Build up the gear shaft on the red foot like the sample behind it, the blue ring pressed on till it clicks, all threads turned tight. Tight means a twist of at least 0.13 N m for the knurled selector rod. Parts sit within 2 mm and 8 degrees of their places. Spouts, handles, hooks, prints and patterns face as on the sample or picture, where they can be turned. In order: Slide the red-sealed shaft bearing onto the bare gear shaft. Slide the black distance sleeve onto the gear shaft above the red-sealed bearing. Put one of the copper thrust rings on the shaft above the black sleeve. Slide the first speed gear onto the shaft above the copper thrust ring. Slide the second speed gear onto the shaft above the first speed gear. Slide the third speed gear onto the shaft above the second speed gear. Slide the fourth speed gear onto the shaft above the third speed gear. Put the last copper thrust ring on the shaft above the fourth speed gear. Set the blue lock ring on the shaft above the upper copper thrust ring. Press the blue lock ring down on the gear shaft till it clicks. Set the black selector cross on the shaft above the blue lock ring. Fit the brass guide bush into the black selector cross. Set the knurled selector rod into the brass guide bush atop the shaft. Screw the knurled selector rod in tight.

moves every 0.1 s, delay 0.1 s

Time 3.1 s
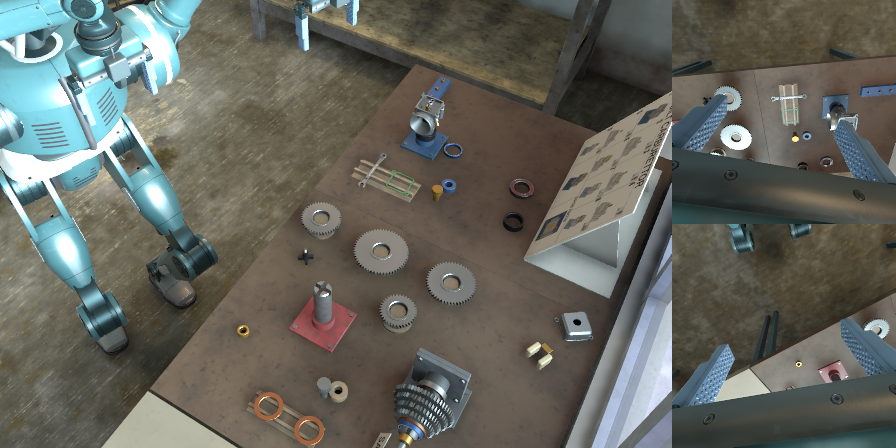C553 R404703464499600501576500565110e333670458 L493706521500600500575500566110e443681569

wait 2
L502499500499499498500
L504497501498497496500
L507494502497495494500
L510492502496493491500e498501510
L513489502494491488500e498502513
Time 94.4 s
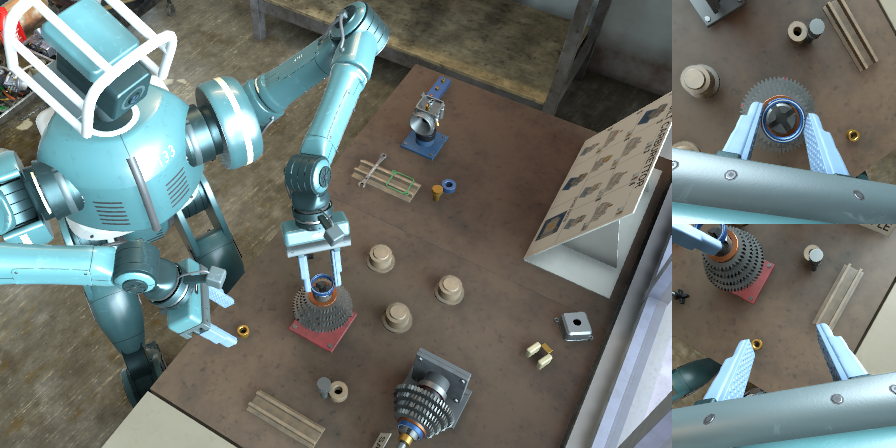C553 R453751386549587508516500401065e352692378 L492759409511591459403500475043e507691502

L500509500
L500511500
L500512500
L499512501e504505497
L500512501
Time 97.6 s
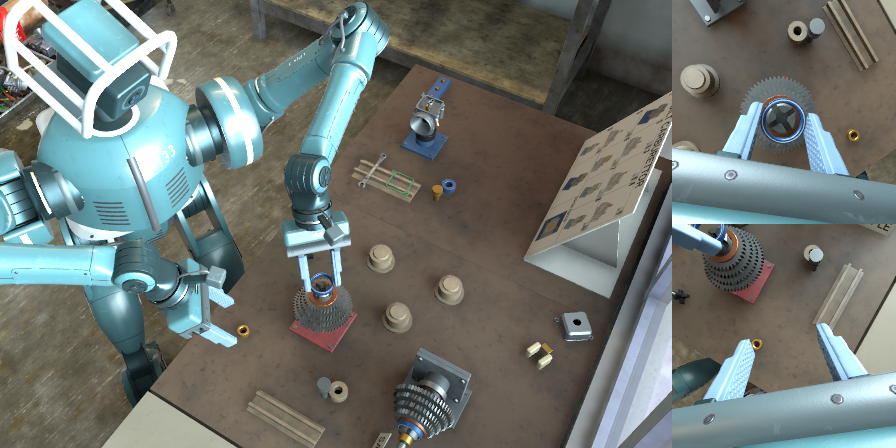C553 R453751386549587508516500401065e352692378 L492759410511591459403501475043e507691502

L500511500
L500512500
L500512500
L500513500
L500513500
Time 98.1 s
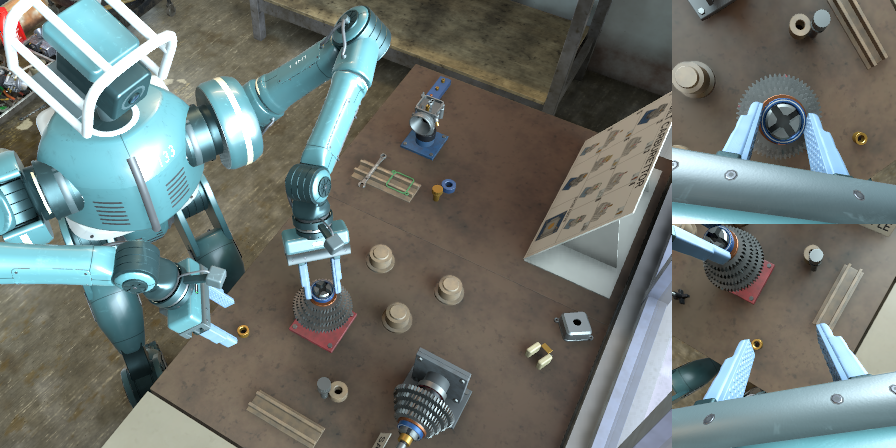C553 R453751386549587508516500401065e352692378 L492765409511590459403501475043e508692500

L500517500
L500521501
L500522501
hold
hold
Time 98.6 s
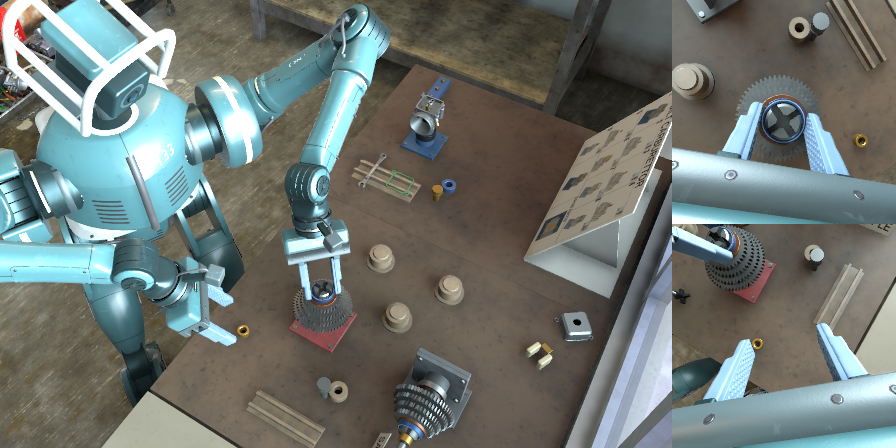C553 R453751386550587508516499401065e352692378 L492765409512589456403501475043e508692500

hold
L500512500504500501510
L500503500504500501504
L500501500
L500500500
L499496499
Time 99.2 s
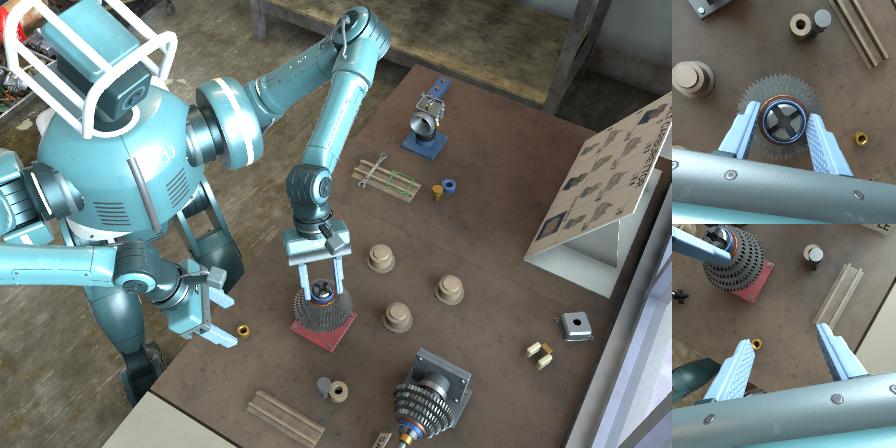C553 R453751386549587508516500401065e352692378 L492765409511591459403500475048e508692500

L499492498
L499489497
L500490498
L501494499
hold
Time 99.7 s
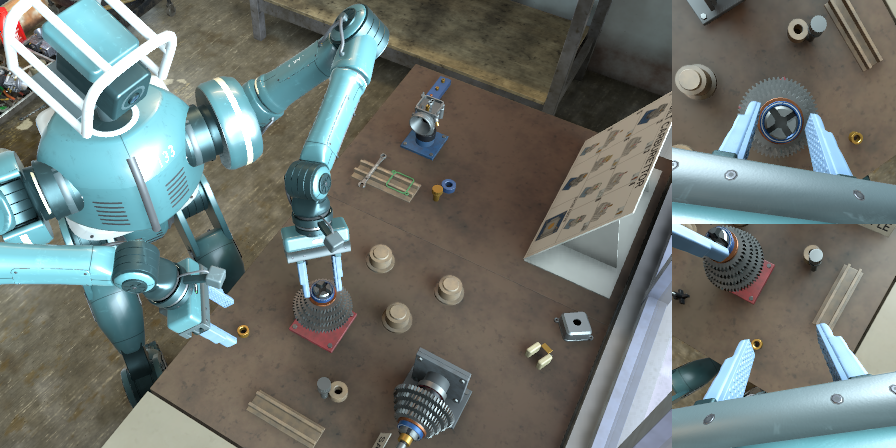C553 R453751386549587508516500401065e352692378 L492761409511591459403501475047e507691500

hold
hold
L500500500500500500488
hold
hold
hold
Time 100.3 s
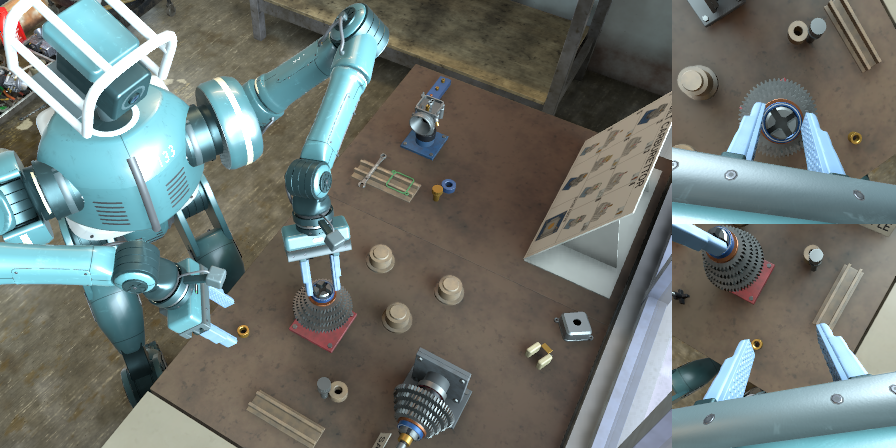C553 R453751386549587508516500401065e352692378 L492760409511591459403501475035e507691500

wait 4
L500503500
L500508500
L500512500
L500512500
L500516500e504505495
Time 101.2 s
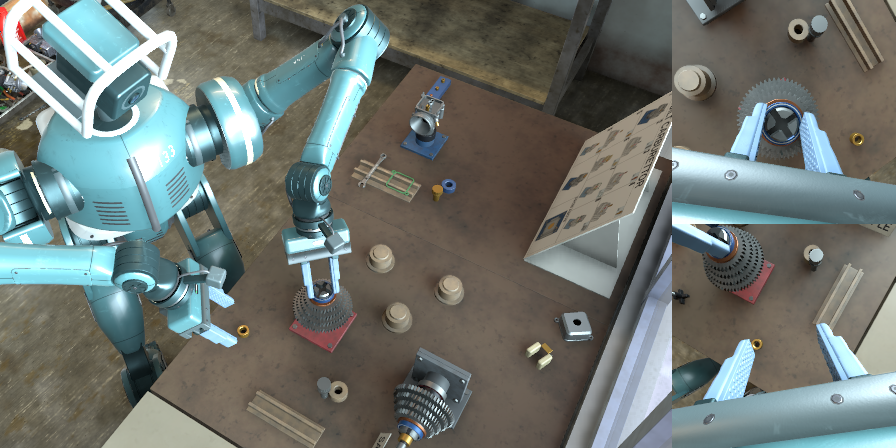C553 R453751386549587508516500401065e352692378 L492762408511590459403501476035e507691500

L500521501
L500523500
hold
hold
L500517500
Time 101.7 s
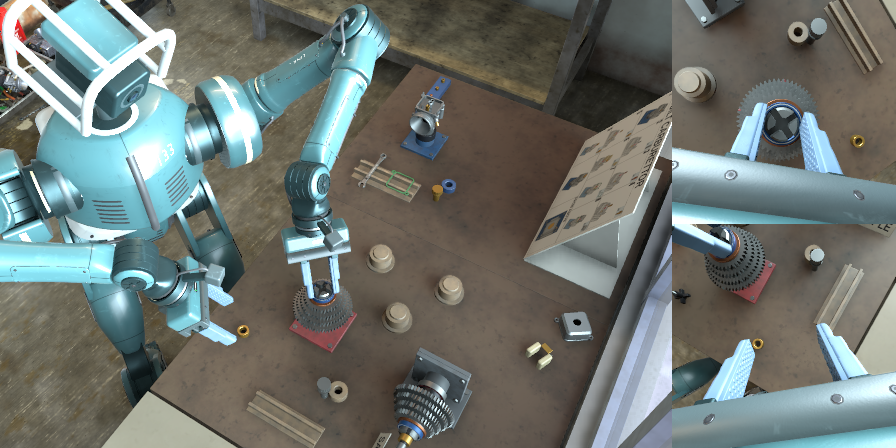C553 R453751386550586508516499401065e352692378 L492762409512589457403501475035e508692500

L500511500
L500505500
L500500500
L500499500
hold
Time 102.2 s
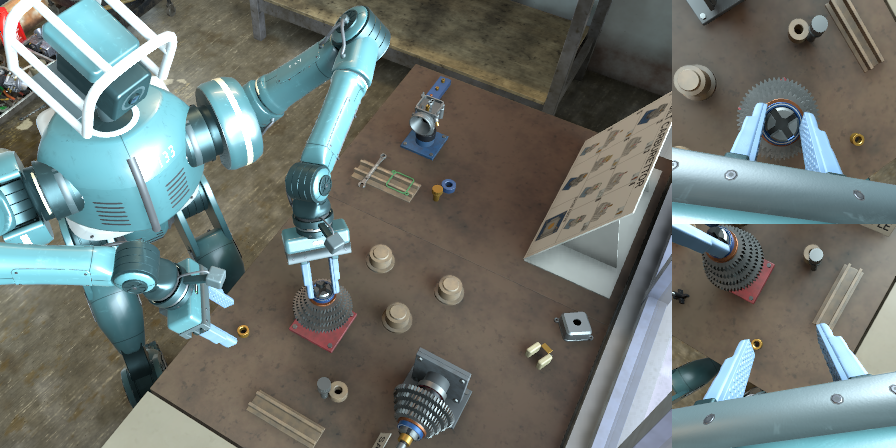C553 R453751386549587508516500401065e352692378 L492762409511591459403501475035e507692500

L500499500
hold
L500500500500500501515
hold
hold
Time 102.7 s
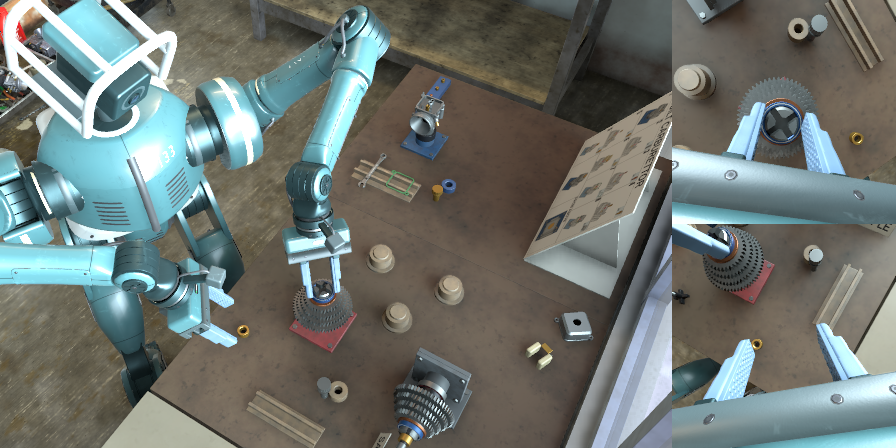C553 R453751386549587508516500401065e352692378 L492762409510591459403500475043e508692500

hold
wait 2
L500501500
L500505501
L499508503
L499506503
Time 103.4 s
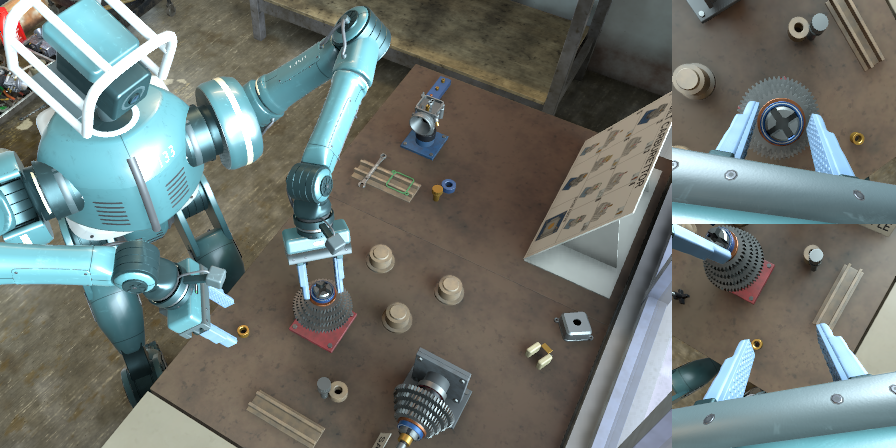C553 R453751386549587508516500401065e352692378 L492763409510591459403500475050e508692500

hold
hold
L500500500500500499460
L500500500500500499460
L500500500500500500460
L500500500500500501490
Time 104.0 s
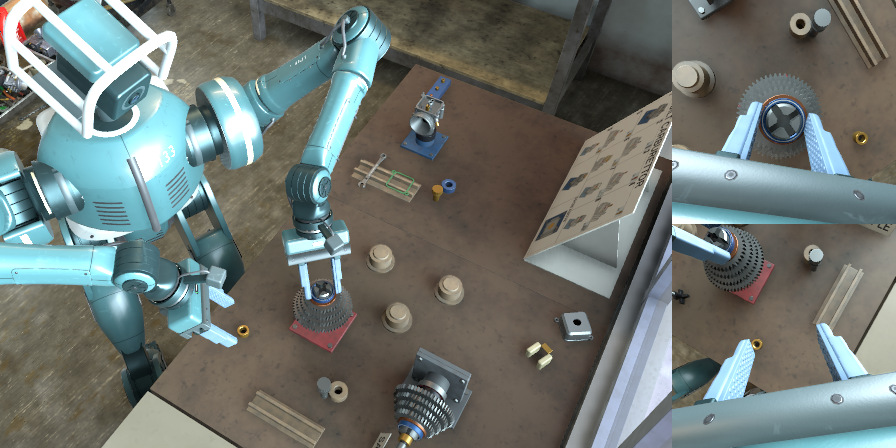C553 R453751386549587508516500401065e352692378 L492764410511591459403501475044e508692500

L500500500500500500490
L500500500500500500490
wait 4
L500499500
L500498500
hold
hold
L500498499500500500514
hold
hold
